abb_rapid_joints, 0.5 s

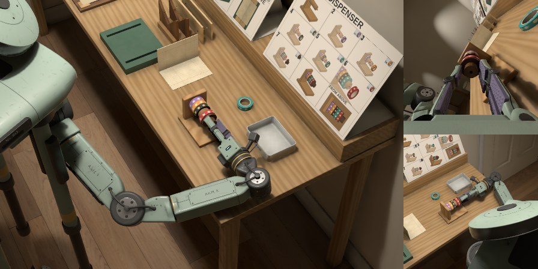R joints 105 65 -70 72 -28 106 -22, 528 -355 75, 40 92 0, 48 -21 -85, 36. Torso joints 540. Base. Camera -531 -1113 1571, 52 39 -76, 60 -80 -1
MoveAbsJ [104.9,64.8,-70.5,72.1,-27.5,105.8,-21.9], vmax, fine, tool0;
g_MoveTo 36.4;
Set_torso [540.0];
Set_base [0.0,0.0,0.0];

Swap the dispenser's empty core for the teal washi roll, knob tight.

MoveAbsJ [106.6,71.5,-80.5,71.9,-19.9,103.1,10.5], vmax, fine, tool0;
g_MoveTo 18.5;
